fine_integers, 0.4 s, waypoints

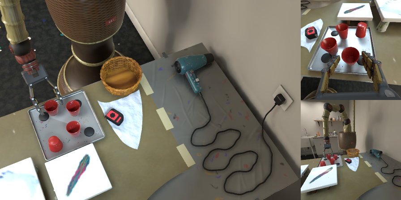R 360 -460 46, 70 -11 -71, -15 -99 1, 78. Base. Camera 1131 -662 1370, -34 36 -87, 66 75 5
35962,-45993,4623,28350,-2124,11762,7756,0,0,0

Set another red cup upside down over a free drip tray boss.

35940,-45884,4690,28334,-2118,11769,4856,4,53,0
